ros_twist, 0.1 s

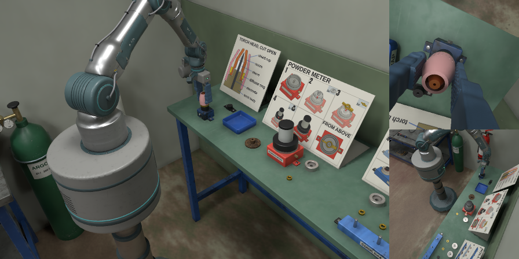R 605 194 95, -1 0 -100, 1 100 0, 44. Camera -317 -992 1006, 48 65 -59, 76 -64 -11

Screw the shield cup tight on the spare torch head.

twist: {linear: {x: 0.042, y: -0.018, z: -0.001}, angular: {x: 0.00, y: 0.00, z: -2.24}}
gripper: {position: 0.034}
